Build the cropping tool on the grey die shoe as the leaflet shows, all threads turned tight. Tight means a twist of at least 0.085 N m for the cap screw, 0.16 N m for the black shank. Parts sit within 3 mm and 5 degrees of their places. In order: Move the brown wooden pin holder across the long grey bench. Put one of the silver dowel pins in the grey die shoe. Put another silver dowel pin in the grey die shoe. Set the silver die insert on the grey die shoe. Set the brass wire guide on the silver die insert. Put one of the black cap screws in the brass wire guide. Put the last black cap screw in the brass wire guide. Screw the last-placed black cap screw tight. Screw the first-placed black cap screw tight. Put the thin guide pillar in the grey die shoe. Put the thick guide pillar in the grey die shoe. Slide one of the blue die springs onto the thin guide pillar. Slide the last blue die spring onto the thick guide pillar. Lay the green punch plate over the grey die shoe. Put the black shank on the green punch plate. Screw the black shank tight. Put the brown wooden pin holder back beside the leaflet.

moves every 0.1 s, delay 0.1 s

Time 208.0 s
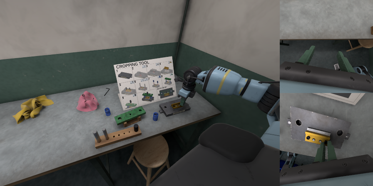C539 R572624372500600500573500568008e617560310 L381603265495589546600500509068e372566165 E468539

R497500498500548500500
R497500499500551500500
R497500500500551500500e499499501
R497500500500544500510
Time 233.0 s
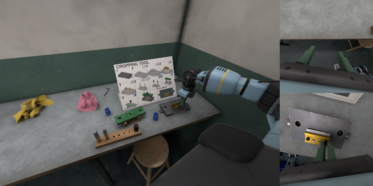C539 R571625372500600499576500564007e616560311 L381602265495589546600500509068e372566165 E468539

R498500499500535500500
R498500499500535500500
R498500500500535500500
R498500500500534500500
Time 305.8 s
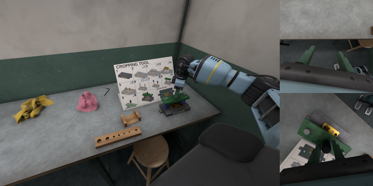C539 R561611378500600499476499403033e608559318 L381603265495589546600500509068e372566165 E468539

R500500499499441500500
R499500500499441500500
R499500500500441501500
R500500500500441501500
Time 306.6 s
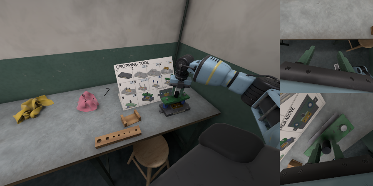C539 R561611378500600499599499485033e607559318 L381603265495589546600500509068e372566165 E468539

R500501500500442501500
R500500500499442500500
R500500500499441500500
R500500500500441500500
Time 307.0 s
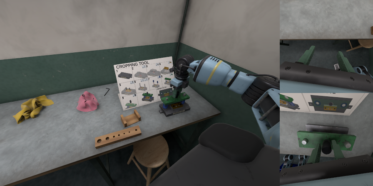C539 R561612378501600499566500575033e607559318 L381603265495589546600500509068e372566165 E468539

R501500500500441501500
R501500500499441501500e501496500
R500500500499442500500
R500499501500441500500
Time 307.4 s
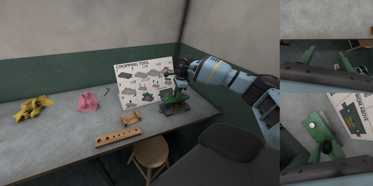C539 R561612378500600499495501600033e608558318 L381603265495589546600500509068e372566165 E468539

R500500500499441500500
R500500500499441500500
R500500500499441501500
R500500500499441501500
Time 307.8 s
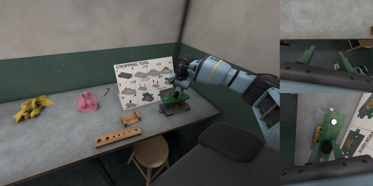C539 R561611378501600499414501550033e608558318 L381603265495589546600500509068e372566165 E468539

R500500500500441500500
R500500501500441500500
R500500501499450500467
R500500500499473500500
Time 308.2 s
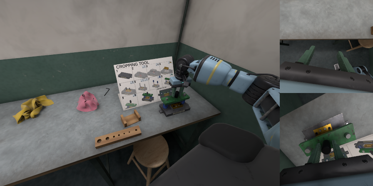C539 R561611379501600500406500466031e608558318 L381603265495589546600500509068e372566165 E468539

R500500500500492500500
hold
R500500500500510500500
R500500500500532500500e501496500
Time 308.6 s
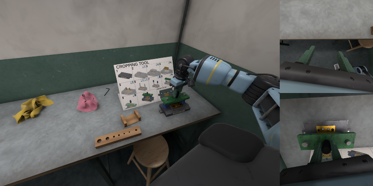C539 R561611378500600499411500454024e608558318 L381603265495589546600500509068e372566165 E468539

R500500500501550500500
R500500500501558500500
R500500500501559499500
R500500500501559499500
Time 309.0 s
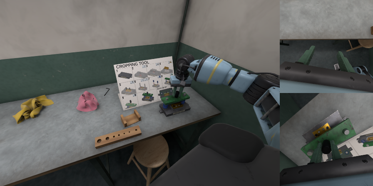C539 R561611378500600499404500527024e608557318 L381603265495589546600500509068e372566165 E468539

R500500499501559499500
R500500499501559498500
R500500499500559498500
R500500499500558499500
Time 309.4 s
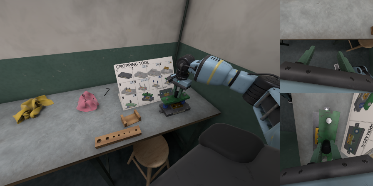C539 R561611378500600499450500587024e608558318 L381603265495589546600500509068e372566165 E468539

R499500499500559499500e499498501
R499500499500559499500
R499500499500559499500
R499500500500559499500
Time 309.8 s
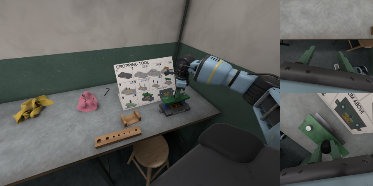C539 R561611378499600499535501594024e608558318 L381603265495589546600500509068e372566165 E468539

R499500500500558499500
R499500500500559499500
R499500500500559499500
R499500500500559499500
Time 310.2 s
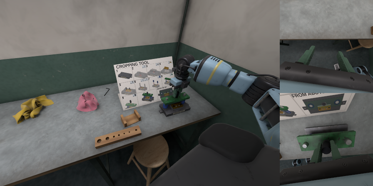C539 R561611378499600499598501521024e608559318 L381603265495589546600500509068e372566165 E468539

R499500500500559499500e499498501
R500500500500559499500
R500500500500559499500
R500500500500558499500
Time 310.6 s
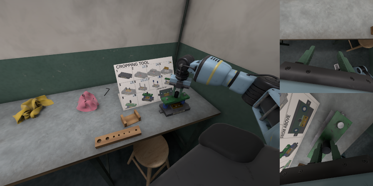C539 R561612378499600499578500437024e608559318 L381603265495589546600500509068e372566165 E468539

R500500500500558499500
R500500500500559499500
R500500500500559499500
R500500500500559499500
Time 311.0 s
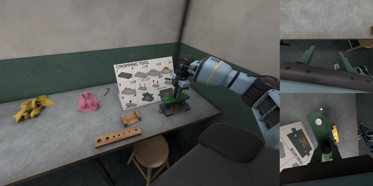C539 R561612378499600500501500400024e608560318 L381603265495589546600500509068e372566165 E468539

R500500500500550499500e499498501
R500500500499527499500
R500500500499508499500
hold
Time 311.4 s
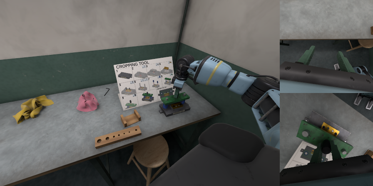C539 R561612379500600500447499415024e608559318 L381603265495589546600500509068e372566165 E468539

hold
R500500500500500499510
R500500500500500499509
hold
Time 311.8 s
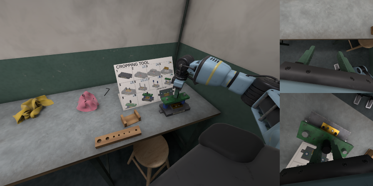C539 R561612379500600500447500415033e608559318 L381603265495589546600500509068e372566165 E468539

hold
R501500500500491500500
R500500500499468500500
R500500499499449500500
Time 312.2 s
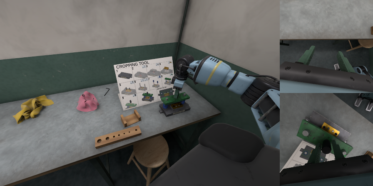C539 R561612379500600500457500410033e608559318 L381603265495589546600500509068e372566165 E468539

R499500499499442501500
R500500500500441501500
R500500500500441501500
R500500500500441500500
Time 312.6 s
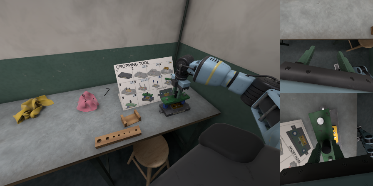C539 R561612378500600499541499409033e608560318 L381603265495589546600500509068e372566165 E468539

R500500500499441500500
R500500499499441500500
R500500499500441500500
R501500500500441501500e502497499
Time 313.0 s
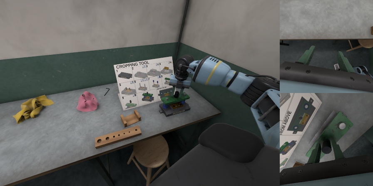C539 R561612378501600499597499474033e607560318 L381603265495589546600500509068e372566165 E468539

R501500500499442501500
R500500500499442500500
R500501500500441500500
R500500500500441501500
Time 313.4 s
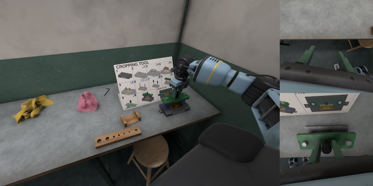C539 R561612378501600499581500558033e608559318 L381603265495589546600500509068e372566165 E468539

R501499500499441501500
R500500500499441500500e500496501
R500500501500441500500
R500500501500441500500
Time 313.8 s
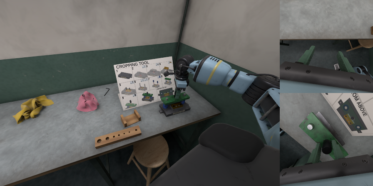C539 R561612378501600500495501600033e608558318 L381603265495589546600500509068e372566165 E468539

R501500500499442500500
R500500500499441500500
R500500500499441501500
R500500500499441501500
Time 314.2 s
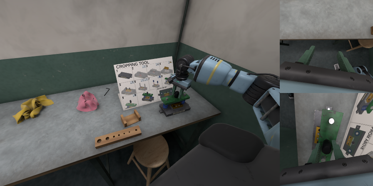C539 R561611378501600500427501568033e608558318 L381603265495589546600500509068e372566165 E468539

R500500501499441500500
R500500501499441500500
R499500500499441500500
R500500500500450500467e501496500
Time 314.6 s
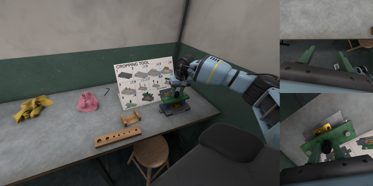C539 R561611378500600499401500486033e608558318 L381603265495589546600500509068e372566165 E468539

R500500500500473500500
hold
hold
R500499500500509500500
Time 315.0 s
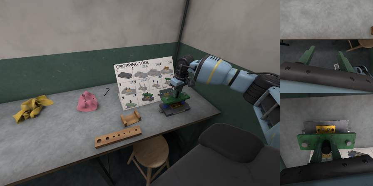C539 R561612378500600500412500453024e608557318 L381603265495589546600500509068e372566165 E468539

R500499500500532500500
R500500500500551500500
R500500500501558499500
R501500499501559499500
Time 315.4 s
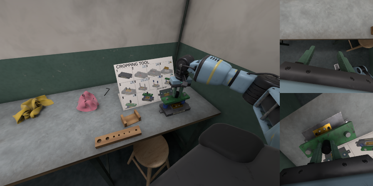C539 R561612378500600499400500504024e608557318 L381603265495589546600500509068e372566165 E468539

R501500499501559499500
R501500499501559499500
R500500499501559498500e499498501
R500500499500559498500
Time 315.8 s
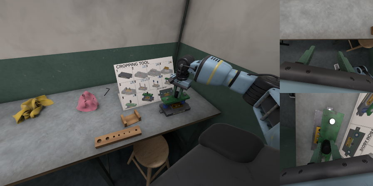C539 R561612378499600499440500580024e608558318 L381603265495589546600500509068e372566165 E468539

R500500499500559499500
R500500499500559499500
R500500499500558499500
R500500499500559499500
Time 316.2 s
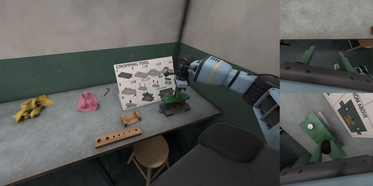C539 R561612378500600499535501594024e608558318 L381603265495589546600500509068e372566165 E468539

R499500499500559498500
R499500500500559498500
R499500500500559499500e499498501
R499500500501559499500
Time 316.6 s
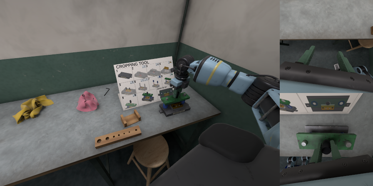C539 R561612378500600499595501532024e608558318 L381603265495589546600500509068e372566165 E468539

R499500500501558499500
R499500500500558499500
R499500500500559498500
R499500500500559498500
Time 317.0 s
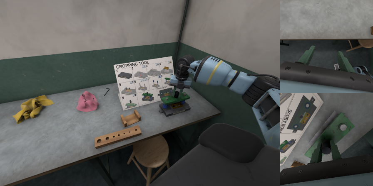C539 R561612378499600499585500447024e608559318 L381603265495589546600500509068e372566165 E468539

R500500500501558498500
R500500500501559498500
R500500501500559499500e499499501
R500500501500559499500
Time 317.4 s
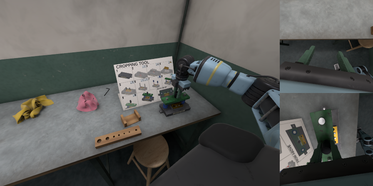C539 R561612378499600499513500401024e608559318 L381603265495589546600500509068e372566165 E468539

R500500500500559499500
R500500500500550499500
R500500500500527499500
R500500500500508499500
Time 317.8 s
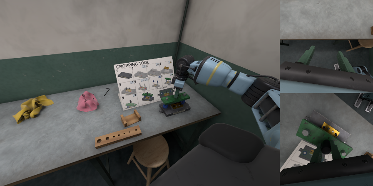C539 R561612378499600499448499415024e608560318 L381602265495589546600500509068e372566165 E468539

hold
hold
R500500500500500499510
R500500500500500499509
hold
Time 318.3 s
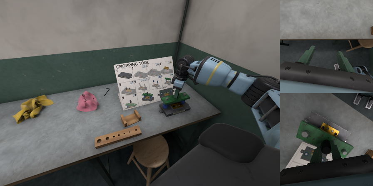C539 R561612378500600500447499415030e608560318 L381603265495589546600500509068e372566165 E468539

hold
R500500500500491500500
R500500500499468500500
R500500500499449500500
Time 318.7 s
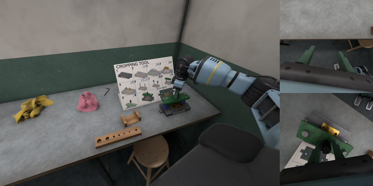C539 R561612378500600499457500410033e608560318 L381603265495589546600500509068e372566165 E468539

R500500500499442501500
R500500500500441501500
R500500500500441500500e501495500
R500500499500441500500
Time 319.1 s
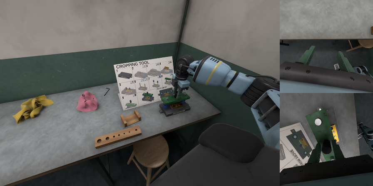C539 R561612378500600499531499405033e608560318 L381603265495589546600500509068e372566165 E468539

R500499499499442500500
R500500500499442500500
R500500500499441501500
R500500500499441501500
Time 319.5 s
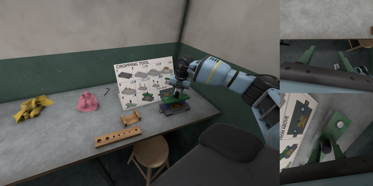C539 R561612378501600499593499463033e608559318 L381603265495589546600500509068e372566165 E468539

R501500500500441501500
R501500500500441500500
R501500500499441500500
R500500500499441500500
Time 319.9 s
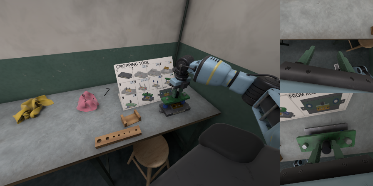C539 R561612378501600499581500559033e608559318 L381603265495589546600500509068e372566165 E468539

R500500500499442501500
R500500500499442501500e501495500
R500500500499441501500
R500499501500441501500
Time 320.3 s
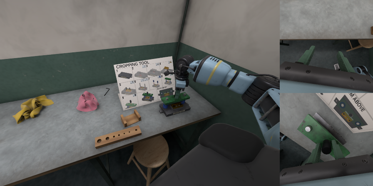C539 R561612378501600499517501598033e608558318 L381603265495589546600500509068e372566165 E468539

R500500500500441500500
R501500500499441500500
R500500500499441500500
R500500501499441501500
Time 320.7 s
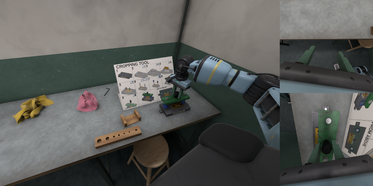C539 R562612378501600499426501568033e608558318 L381603265495589546600500509068e372566165 E468539

R500500501499441500500
R500500500499441500500
R499500500499442501500
R500501500499451501467
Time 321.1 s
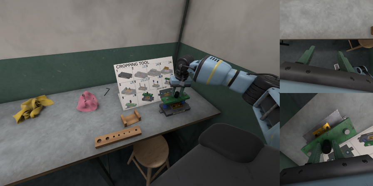C539 R561612378501600499400501497033e608558318 L381603265495589546600500509068e372566165 E468539

R500501500500473500500
R500500500
hold
R500500500500509500500
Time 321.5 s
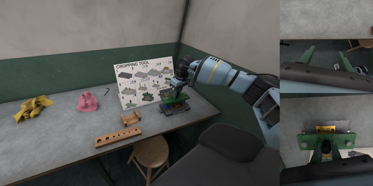C539 R561612378500600499412500453024e608558318 L381603265495589546600500509068e372566165 E468539

R500500500501532499500e500497500
R500500500501551499500
R500500500501558499500
R500500500501558499500
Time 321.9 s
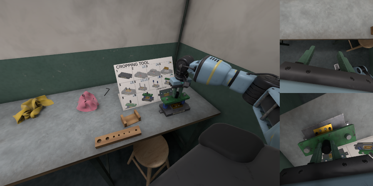C539 R561612378500600499400500494024e608558318 L381603265495588546600501509068e372566165 E468539

R500500500501559498500
R500500499501559498500
R500500499501559498500
R500500499501559498500e499499501
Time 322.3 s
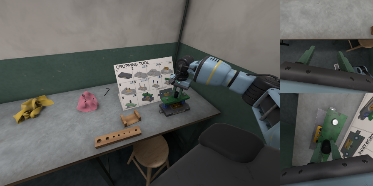C539 R561612378500600499432500573024e608558318 L381603265495589546600500509068e372566165 E468539

R500500499500559498500
R500500499500559499500
R499500499501558499500
R499500499500558499500
